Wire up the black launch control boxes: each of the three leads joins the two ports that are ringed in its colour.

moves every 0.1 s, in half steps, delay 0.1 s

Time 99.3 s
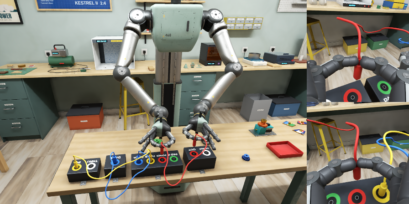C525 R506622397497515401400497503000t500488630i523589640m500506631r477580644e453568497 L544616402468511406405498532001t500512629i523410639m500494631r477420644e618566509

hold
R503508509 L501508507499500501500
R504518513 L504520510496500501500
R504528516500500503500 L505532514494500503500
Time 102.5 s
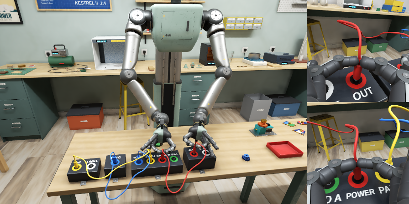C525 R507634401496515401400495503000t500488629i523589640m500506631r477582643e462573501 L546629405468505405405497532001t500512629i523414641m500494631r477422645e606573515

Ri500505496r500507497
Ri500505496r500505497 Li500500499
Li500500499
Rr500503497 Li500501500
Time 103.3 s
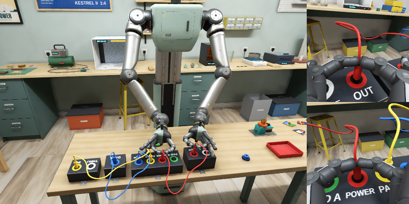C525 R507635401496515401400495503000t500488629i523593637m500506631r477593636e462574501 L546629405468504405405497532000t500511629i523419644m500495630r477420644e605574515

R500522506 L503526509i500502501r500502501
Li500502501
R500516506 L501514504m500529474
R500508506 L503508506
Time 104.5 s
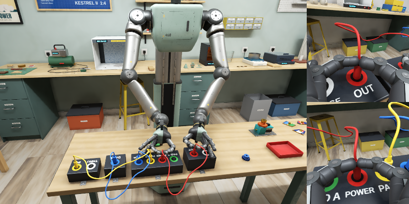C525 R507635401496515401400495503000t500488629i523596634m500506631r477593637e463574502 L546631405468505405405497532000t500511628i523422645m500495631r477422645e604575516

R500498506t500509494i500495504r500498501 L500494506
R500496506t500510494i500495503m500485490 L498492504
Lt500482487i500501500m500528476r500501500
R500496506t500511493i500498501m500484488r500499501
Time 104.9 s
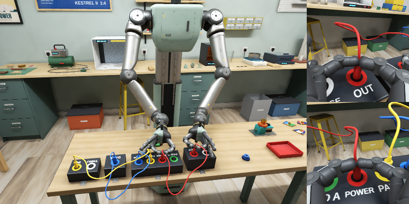C525 R507635401496516401400495503000t500488629i523591638m500506631r477591638e462574502 L546630405468506405405497532000t500511629i523422645m500495631r477422645e606575516

Ri500498502m500483488r500498502 Lt500481486m500529474
Rt500512492i500495503m500482487r500496503
Ri500494504m500481487r500494504
Rt500510493i500497502m500484488r500497502 Lt500483488i500497499m500527477r500497499
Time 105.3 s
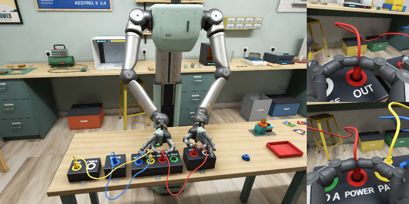C525 R507635401496515401400495503000t500489629i523587640m500506631r477588640e462574502 L546630405468505405405497532000t500510629i523423645m500494631r477423645e606575517

R500500506t500503496i500506496m500495494r500505496 L500496503t500493494i500489494m500513489r500488494e473504498
Rt500495499i500513491m500507498r500513491 Lt500504499i500484491m500495498r500481489e472504499
Rt500492501i500513491m500512500r500513491 L500498506t500509500i500482489m500488499r500482488
Rt500492501i500512491m500513501r500511491 Lt500509501i500484489m500487500r500487491
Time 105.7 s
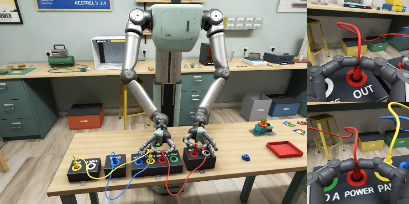C525 R507635401496515401400495503004t500486629i523594636m500508629r477594636e462574502 L546630405468505405405497532001t500512628i523411639m500493630r477410638e605575518

Rt500493500m500508501r500506495 Li500490492r500490492
R502496511t500497499i500503497 L503498506t500503501m500496501r500494495
R503488530e497496494 L504494513t500501500
R501478542506504500500t500501500e483492491 L506490521m500501500r500499499
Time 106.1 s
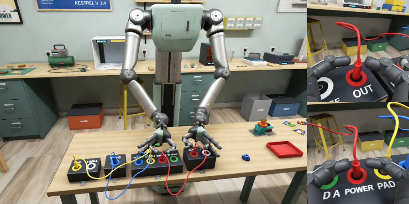C525 R507635403496516401400495503020t500480629i523602630m500518630r477602629e462574502 L546630405468505405405497532020t500519629i523399630m500482630r477398630e605575518

R500470541516510499500i500503497 L510488531i500499499
R499464531524516499500i500503497m500499500 L512484536
R497462520528518498500i500503497 L510478534
R491458514531518495500 L510468531497500500500
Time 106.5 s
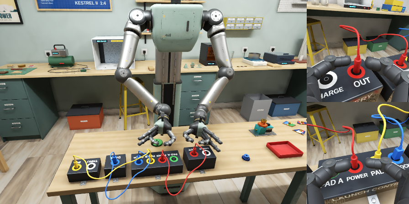C525 R506629410488529405401495511019t500481629i523600632m500518630r477603629e454572501 L548627412468505405405497532019t500520629i523398629m500482631r477397629e612575521

R483452511533516494500 L510460531496500498500
R466440510529508490500i500503498e438468490 L512454536496500498500
R446432512519498485500e399462515 L512454539496500501500
R437434518502490484500i500504497e390464540 L511458541496500501500
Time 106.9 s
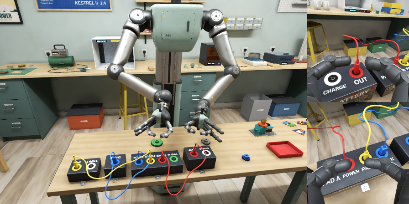C525 R501618412483551415402498519019t500481629i523600631m500517630r477603629e444566498 L551618418469504405405498531019t500520629i523398629m500482630r477397629e622573524

R445450527485482490500i500502498e405468548 L513462546
R461468537473478495500 L517464547
R479480545466480499500 L520468547
R490486551464486506500i500502498 L521472546501498501500
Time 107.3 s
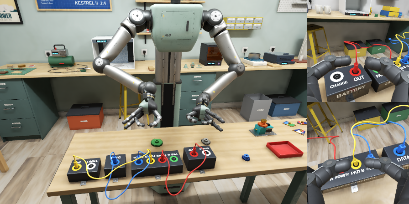C525 R489608417497541409400506505019t500481629i523601631m500517630r477603629e423558507 L553610428469503405405498531019t500520629i523398629m500482630r477397629e632571528

R497490555466492513500i500503497e522536532 L521476543
R501494551470500515500e534548536 L516480534503502500500
R503498541477504513500e539544527 L511488523503502500500
R503500527486504511500e534532512 L505494514
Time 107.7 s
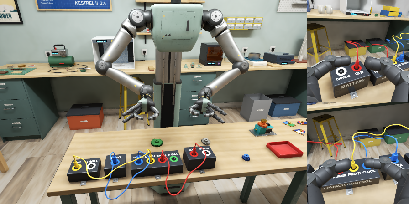C525 R488605427499520402400498501019t500481629i523600631m500517630r477603629e423564516 L558605436469505405405497531019t500520629i523398629m500482630r477397629e639568533

R501500513
L500500503
L499500501
hold
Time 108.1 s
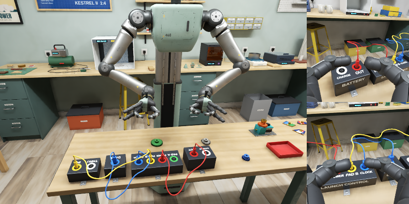C525 R488605429497516401400494502019t500481629i523600631m500517630r477603629e426567520 L558604436469505405405497531019t500520629i523398629m500482630r477397629e641567534

hold
hold
R503502506 L498502504
hold
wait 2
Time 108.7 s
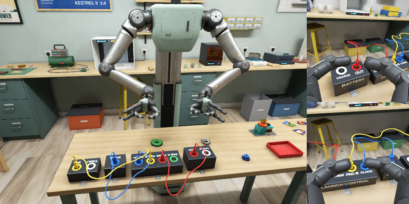C525 R489605430497516401400494502019t500481629i523600631m500517630r477603629e426568520 L558604436469505405405497531019t500520629i523398629m500482630r477397629e641567534

hold
hold
hold
hold
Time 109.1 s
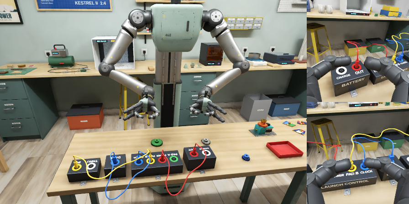C525 R489605430497516401400494502019t500481629i523600631m500517630r477603629e426568520 L558604436469505405405497531019t500520629i523398629m500482630r477397629e641567534

hold
hold
hold
hold
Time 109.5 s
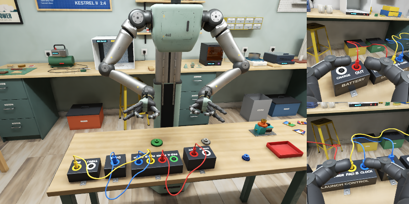C525 R489605430497516401400494502019t500481629i523600631m500517630r477603629e426568520 L558604436469505405405497531019t500520629i523398629m500482630r477397629e641567534

done
